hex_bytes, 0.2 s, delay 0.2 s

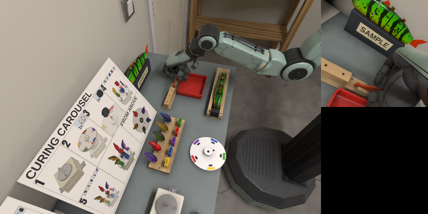R 37 643 633, 4 100 -2, -89 5 45, 5, tips 23 39 128, 24 74 131, 8 52 89, -13 49 79. Base. Camera 669, -5 80 59, 100 6 0

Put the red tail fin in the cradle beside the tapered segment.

7F580A8198197ED801F3A800800800800800800800800800800800800800800800
